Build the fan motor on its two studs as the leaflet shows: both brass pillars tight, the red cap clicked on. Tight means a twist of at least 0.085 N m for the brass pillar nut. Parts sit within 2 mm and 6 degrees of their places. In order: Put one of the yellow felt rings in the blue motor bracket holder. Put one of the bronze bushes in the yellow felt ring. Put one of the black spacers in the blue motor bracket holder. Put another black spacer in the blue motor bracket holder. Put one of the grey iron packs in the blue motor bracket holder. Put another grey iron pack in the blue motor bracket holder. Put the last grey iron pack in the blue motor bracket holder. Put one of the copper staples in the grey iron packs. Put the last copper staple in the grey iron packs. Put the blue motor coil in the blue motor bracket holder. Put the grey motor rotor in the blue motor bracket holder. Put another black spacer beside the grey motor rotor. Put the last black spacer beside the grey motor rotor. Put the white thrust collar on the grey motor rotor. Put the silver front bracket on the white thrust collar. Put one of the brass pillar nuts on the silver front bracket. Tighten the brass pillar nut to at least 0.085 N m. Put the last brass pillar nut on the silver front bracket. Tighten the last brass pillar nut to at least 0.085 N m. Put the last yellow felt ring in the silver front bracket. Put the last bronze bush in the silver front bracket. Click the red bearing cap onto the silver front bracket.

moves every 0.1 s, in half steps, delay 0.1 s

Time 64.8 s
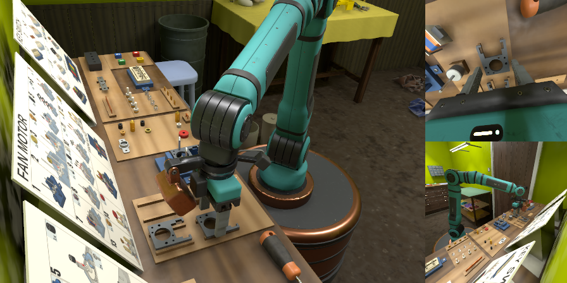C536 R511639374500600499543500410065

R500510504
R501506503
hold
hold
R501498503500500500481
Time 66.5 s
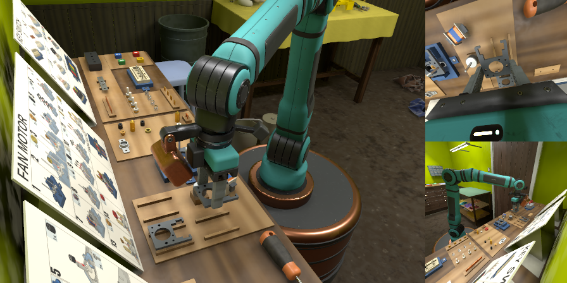C536 R508624380500600500543500410057

R459486611
R459494616
R457496615
R458498613
R462498599
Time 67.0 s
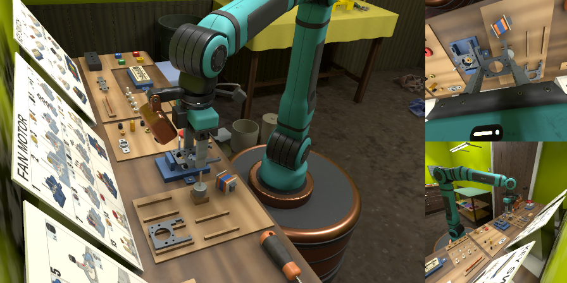C536 R499621404501600500543499410057

R470500583
R480506557
R488514534
R495512515
hold
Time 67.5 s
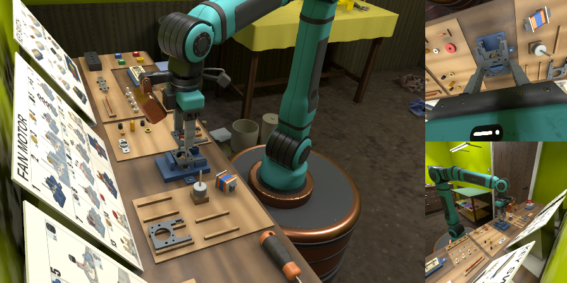C536 R492623421500600500542500409057

hold
hold
R501500503
R501504503
R502506501
R502506501
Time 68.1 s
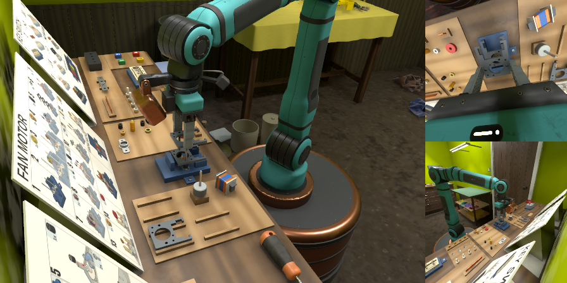C536 R492624422500600500543500410057

R502506501
R499506502
R499508502
R502510501
R502508501
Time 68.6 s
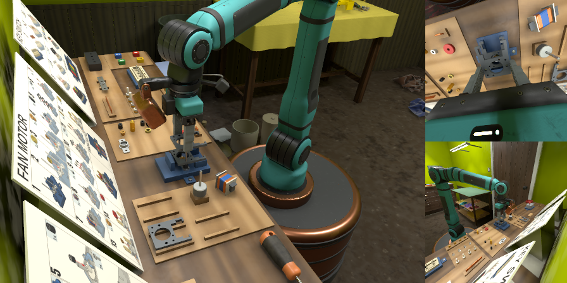C536 R492626422500600500543500410057

R502506501
R500502504
R498502508
R499502506
R501502503
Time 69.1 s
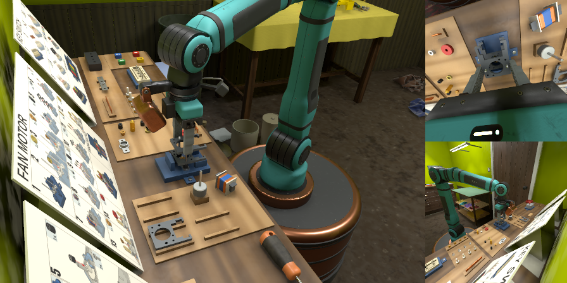C536 R492628422500600500543500410057

R501502503
hold
hold
hold
R501506503
R501514503
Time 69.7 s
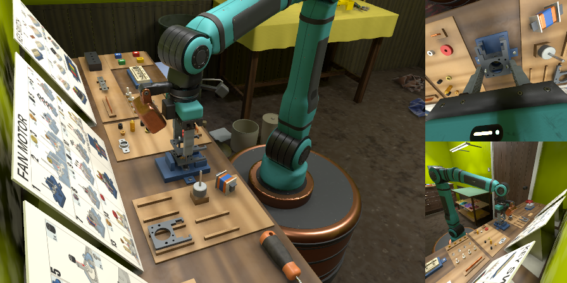C536 R492629422500600500543500410057

R501522503
R501524503
R501520503
R501516503
hold
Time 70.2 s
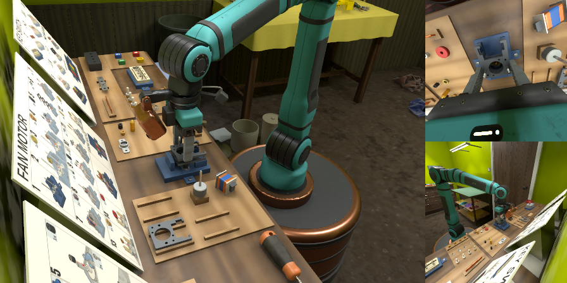C536 R492633422500600500543500409057

hold
hold
R501498503500500500514
R501498503500500500508
hold
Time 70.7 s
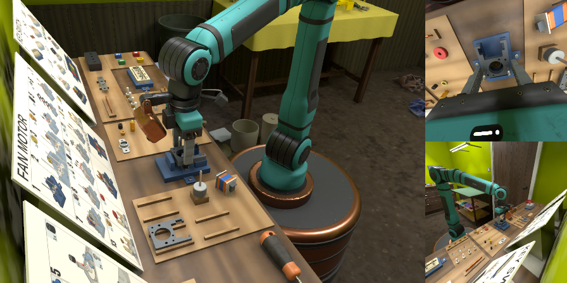C536 R492635422500600500543500409071

hold
R499496502
R499484502
R502470501
R502450501500496500500
R502438501500488500500
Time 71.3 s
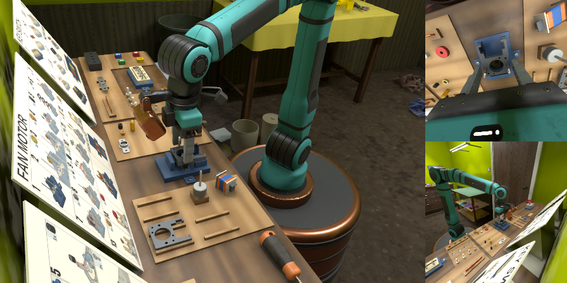C536 R492632422500600500543500409065

R499440493500476500500
R500452482500464500500
R499468465500448500500
R497480453500436500500
R495490441500424500500
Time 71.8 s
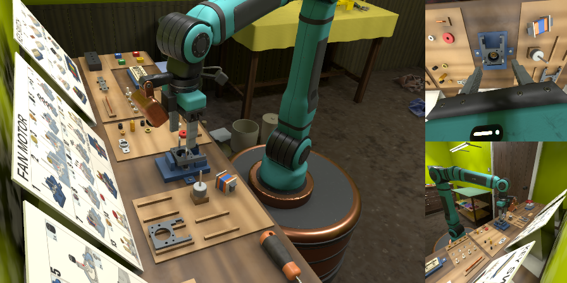C536 R492621419500600500561500421065

R494494436500416500500
R497498436500412500500
R497498437500412500500
R496498439499412498500
R494498439498410499500
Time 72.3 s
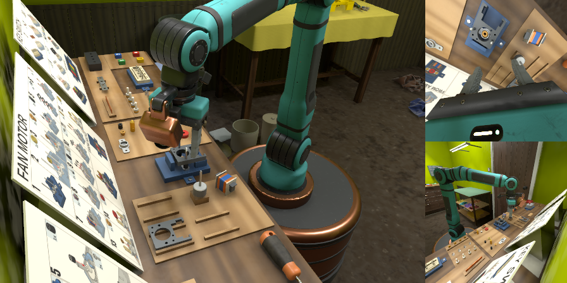C536 R491620404500600501597501474065

R495498440498410500500
R495498442498410500500
R496498442500412500500
R496498442500412500500
R495498442500412500500
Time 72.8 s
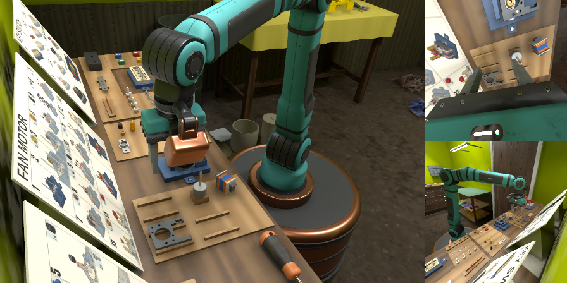C536 R489620390500600500590500544065

R496498442500410500500
R496504442500410500500
R496510441500410500500
R494520443499410498500
R494530446499410498500
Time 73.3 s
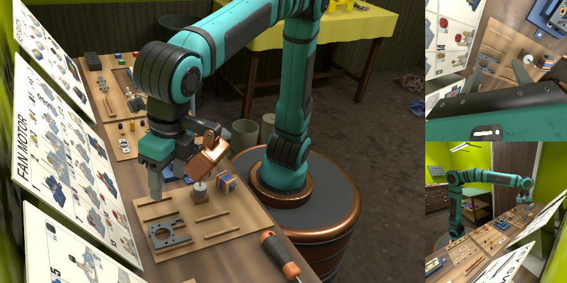C536 R488621376499600500539500592065

R496546453500412500500
R500556464498414500500
R501560478500426500500
R499552492500444500500
R499532498500468500500
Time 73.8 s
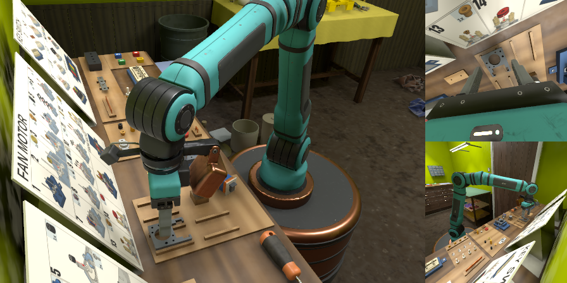C536 R487632366500600500472500596065

R499512502
hold
hold
hold
R501504503
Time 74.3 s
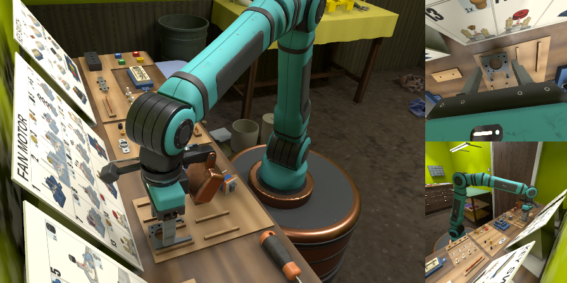C536 R487637365500600500459500591065

R501510503
R501514503
R499514502
R499512502
R501508503
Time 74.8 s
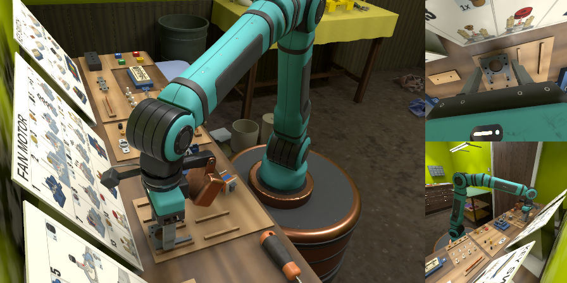C536 R487640365500600500459500591065

R501504503
R501502503
hold
R501498503500500500481
hold
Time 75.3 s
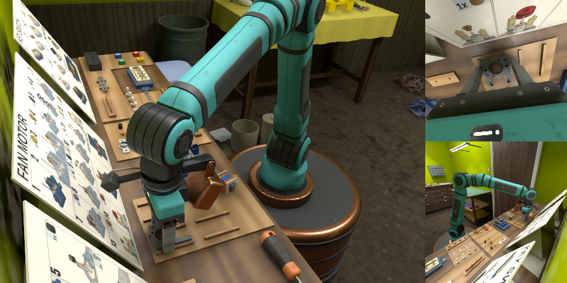C536 R487641365500600500459500591065

hold
hold
R501486503
R500466504
R501440513
R502418529
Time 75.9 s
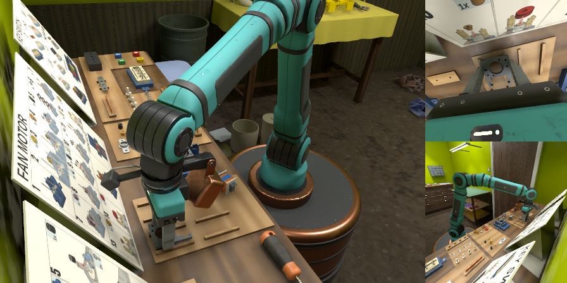C536 R487639365500600500459500591057

R505412553
R508422580
R510444601500498500500
R511466617
R511482621
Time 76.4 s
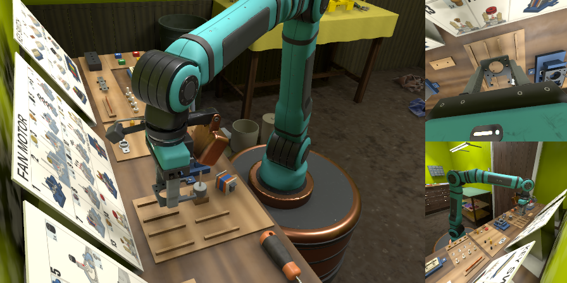C536 R488623378500600500459500591057

R511490624
R511496624
R511496624
R511498615
R509496599
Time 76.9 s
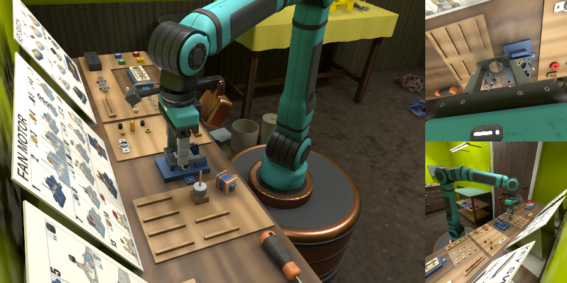C536 R491621406500600500458500591057

R508502574
R504510548
R504514526
hold
hold
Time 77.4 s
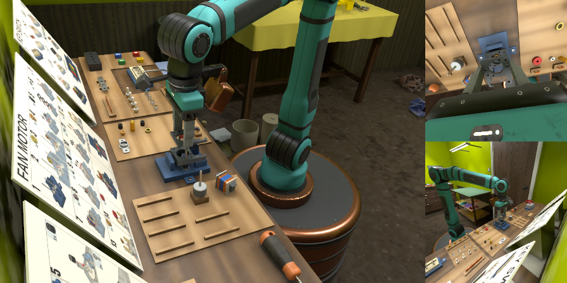C536 R492623421500600500458500591057

hold
R501500503500498500500
R501504503
R501508503
R499508502
R500506500
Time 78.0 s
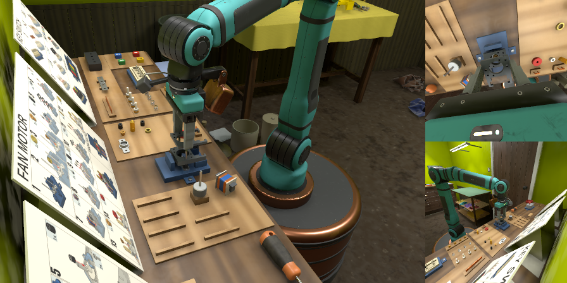C536 R492624422500600500457500590057

R500506500
R502508501
R502510501
R502506501
R502506501
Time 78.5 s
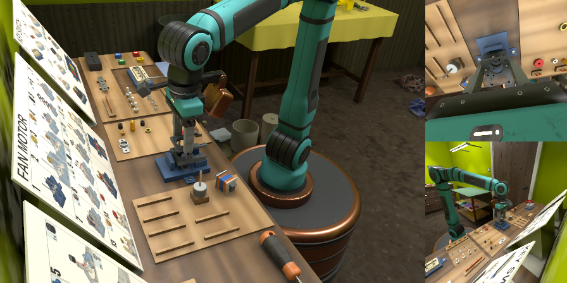C536 R492627422500600500457500590057

R500504504
R498502508
R499500506
R501502503
hold
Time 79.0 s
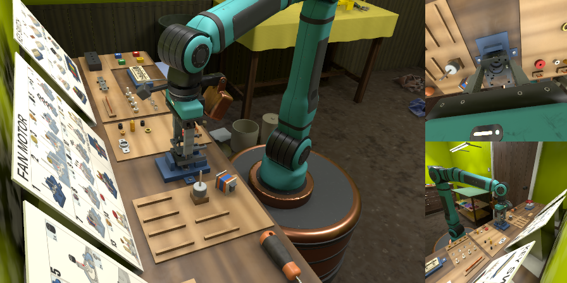C536 R492628422500600500457500590057

hold
hold
R501504503
R501510503
R501516503
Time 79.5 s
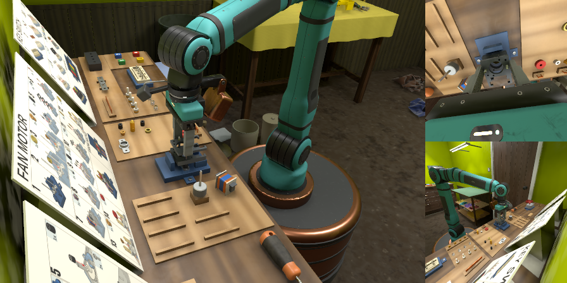C536 R492629422500600500457500590057

R501518503
R501516503
R501510503
R501504503
hold
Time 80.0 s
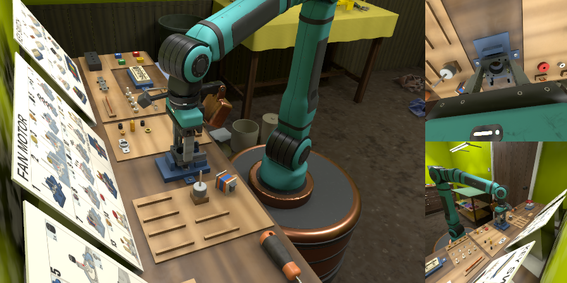C536 R492633422500600500457500590057

hold
hold
R501498503500500500514
R501498503500500500506
hold
hold
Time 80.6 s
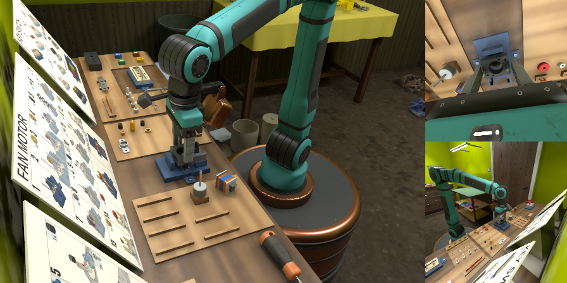C536 R492633422500600500457500590063

R499492502
R501478503
R501460503500502500500
R501444503500506500500
R501442507500510500500
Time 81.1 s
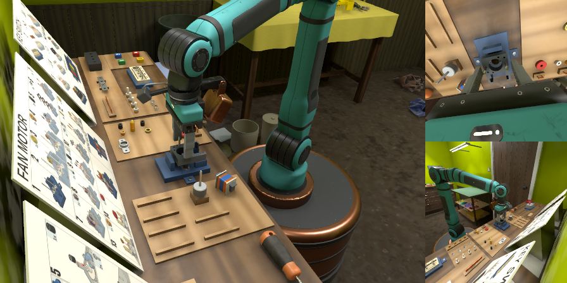C536 R492629422500600500458500591063

R502450516500516500500
R501464533500524500500
R500478549500534500500
R500488572500548500460
R500494594500564500460
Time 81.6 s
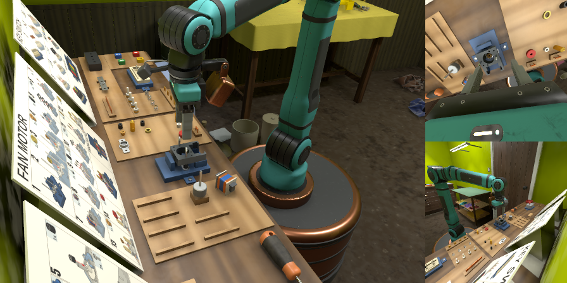C536 R492620428500600500475500597063

R497496612500578502460
R497498616500586500470
R498498616500588500500
R500498614500588500500
R499506614503586501500
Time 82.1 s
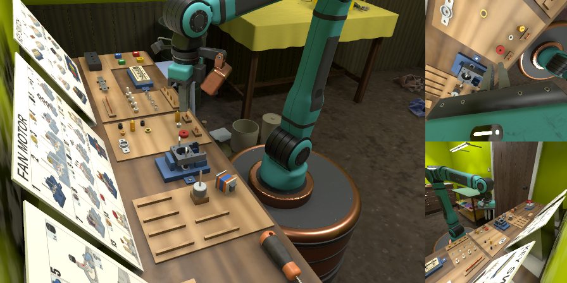C536 R491620453500600499537501593010

R498516610503584501500
R498534598503576501500
R500552575500566500500
R500560548500552500500
R500560524502538501500
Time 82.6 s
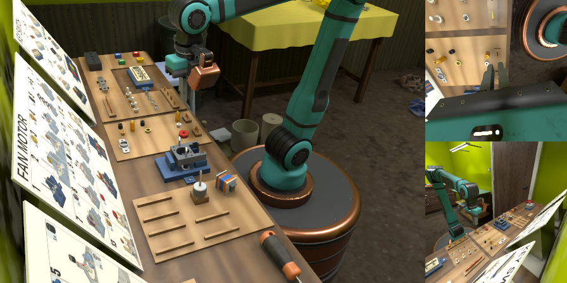C536 R491627474500600499584500555010

R501544510502524501500
hold
R502506501
hold
hold
hold
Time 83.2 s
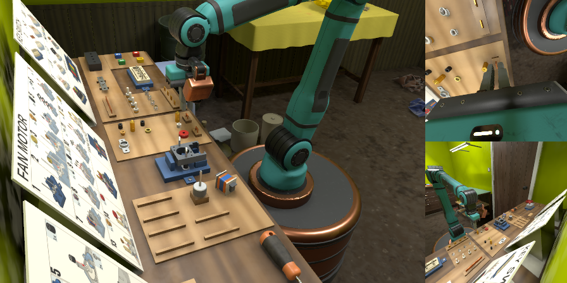C536 R490635476500600500591500542010

hold
hold
R503498499
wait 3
R502504501
R502510501
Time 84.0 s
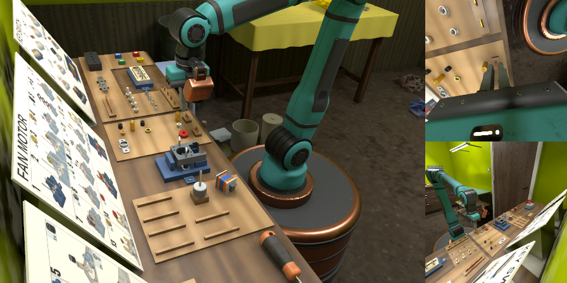C536 R491635476500600500591500542010

R502516501
R502516501
R502514501
R500510500
R500506500
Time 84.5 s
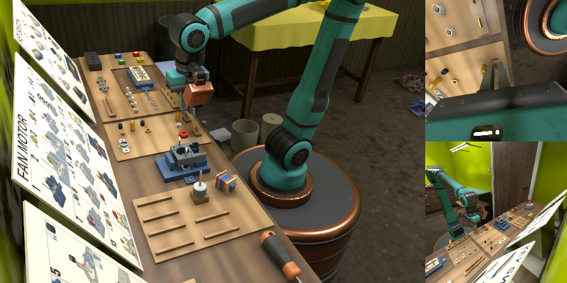C536 R491638476500600500591500542010

hold
R502500501
R502498501500500500490
hold
R502498501
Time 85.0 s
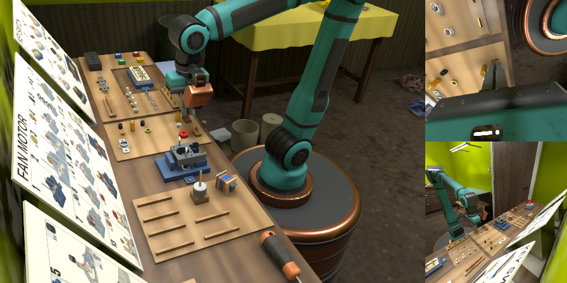C536 R491639476500600500591500542003

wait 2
R502488501
R503476499
R502458496500502500500
R503442488500504500500
R506426468500508500500
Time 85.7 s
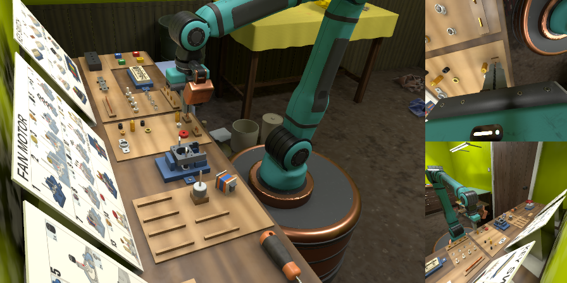C536 R491636476500600500591500542002

R508418442500510500500
R512430412500512500500
R514450391500514500500
R515474379498514499500
R518488375498516499500
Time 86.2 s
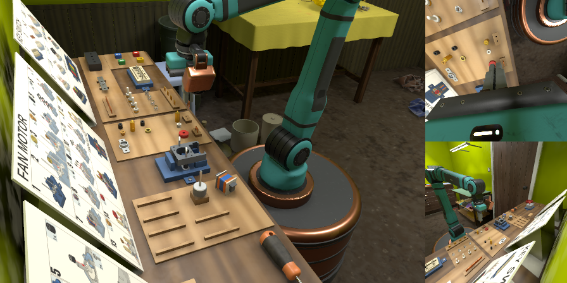C536 R492620461500600501594500534002

R517496373498516499500
R516498373498514499500
R516502382498512499500
R514506398498510500500
R512516425498508500500
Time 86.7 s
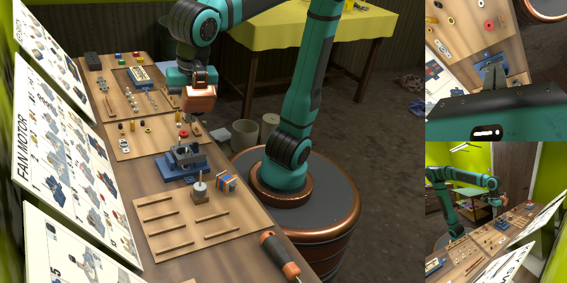C536 R496619433500600501597500523002

R507524450498506500500
R504532472
R503534486498504502500
R503524496
hold
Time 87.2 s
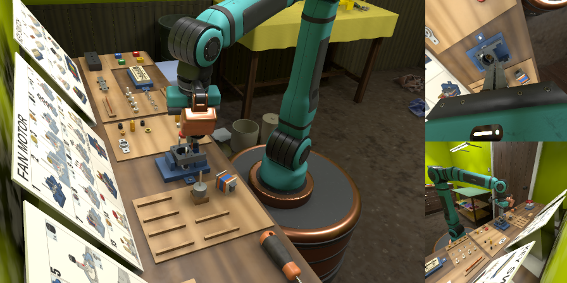C536 R497625421500600500598500519002

R502500502500500500500
hold
hold
R500502502
R500506502
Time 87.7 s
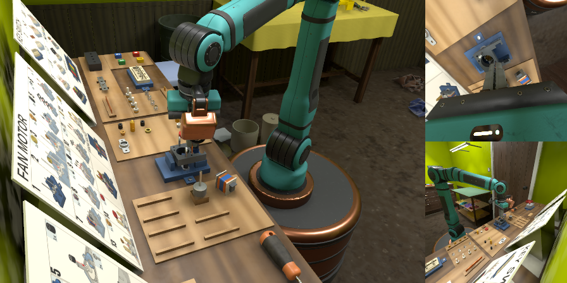C536 R497626421500600500598500518002

R502508502
R502508502
R502506502
R502508502
R500508500
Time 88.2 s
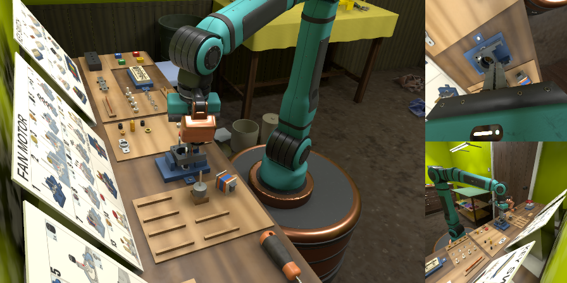C536 R497628421500600500598500518002

R500508500
R502508500
R502508502
R502508502
R502508502
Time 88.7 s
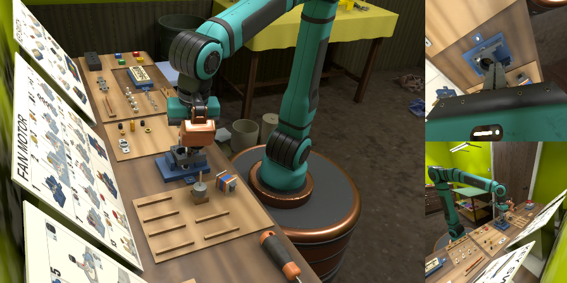C536 R497631421500600500598500518002

hold
hold
hold
R500498502500500500514
R500498502500500500506
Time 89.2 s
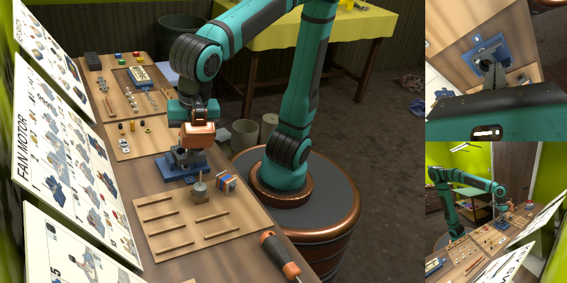C536 R497632421500600500598500518002

R502490502
R501476504500498500500
R502464511500496500500
R503460519500494500500
R503464535500492500504
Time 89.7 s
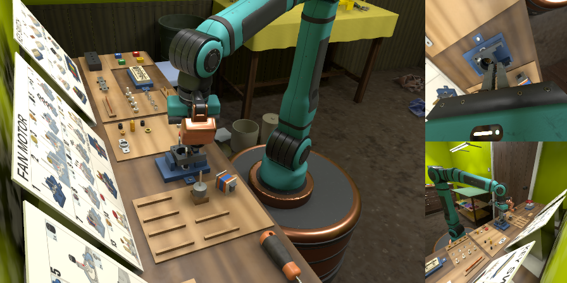C536 R497629421500600500598500519006

R505472556500490500500
R505482581500486500500
R509490603500482500500
R509498616500480500500
R510506617500480500500
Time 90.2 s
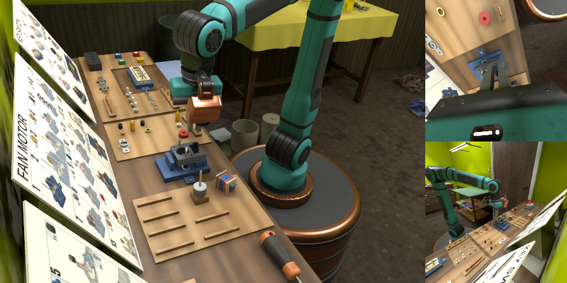C536 R498624435500600500596500528010

R507520601502484501500
R506534577502486501500
R504546549502490501500
R502550527500492500500
R503540512
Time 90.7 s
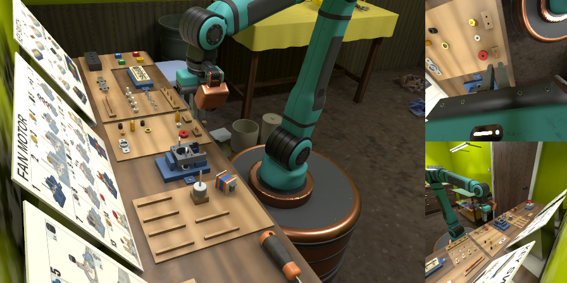C536 R500629456500600500592500540010

R502522505
R504508502502498501500
R502500501
hold
hold
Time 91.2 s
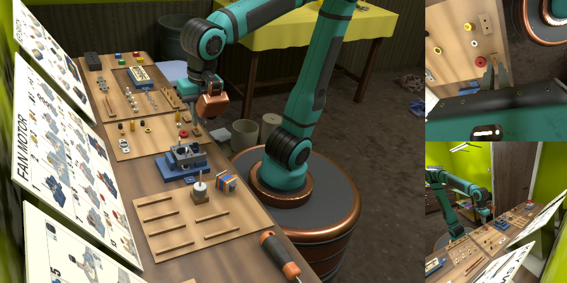C536 R500635457500600500590500543010

R500504500
R500510500
R500514500
R502514501
R502512501
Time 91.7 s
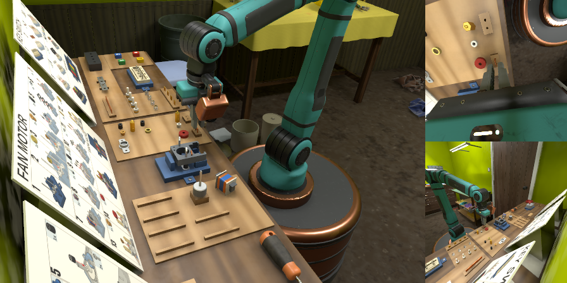C536 R500637457500600500590500543010

R502510501
R502508501
hold
hold
hold
